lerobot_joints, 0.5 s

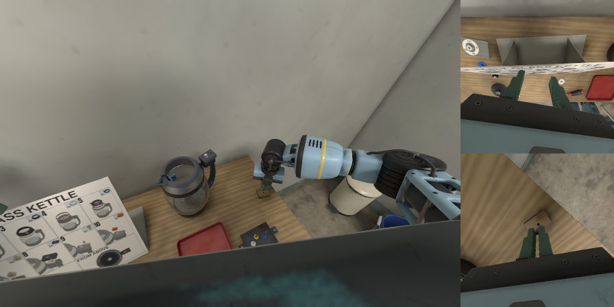R joints 75 38 -90 94 -110 77 -102, 444 -199 56, 0 -1 -100, -34 -94 1, 8. L joints 86 93 -69 112 94 -98 25, 312 514 301, -1 0 -100, 9 -100 0, 48. Torso joints 515. Base. Camera 96 -10 641, 69 -8 -72, -12 -99 0
{"right_j1.pos": 74.5, "right_j2.pos": 38.3, "right_j3.pos": -90.2, "right_j4.pos": 94.1, "right_j5.pos": -110.2, "right_j6.pos": 77.1, "right_j7.pos": -102.2, "right_grip.pos": 7, "left_j1.pos": 85.8, "left_j2.pos": 93.5, "left_j3.pos": -69.1, "left_j4.pos": 112.3, "left_j5.pos": 94.1, "left_j6.pos": -98.2, "left_j7.pos": 24.5, "left_grip.pos": 43, "t1.pos": 514.7, "forward.pos": 0.0, "left.pos": 0.0, "turn_left.pos": 0.0}

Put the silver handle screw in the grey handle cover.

{"right_j1.pos": 84.5, "right_j2.pos": 30.1, "right_j3.pos": -85.0, "right_j4.pos": 93.8, "right_j5.pos": -102.2, "right_j6.pos": 89.0, "right_j7.pos": -97.5, "right_grip.pos": 0, "left_j1.pos": 85.8, "left_j2.pos": 93.5, "left_j3.pos": -69.1, "left_j4.pos": 112.3, "left_j5.pos": 94.1, "left_j6.pos": -98.2, "left_j7.pos": 24.5, "left_grip.pos": 43, "t1.pos": 514.8, "forward.pos": -0.1, "left.pos": 0.2, "turn_left.pos": 0.0}
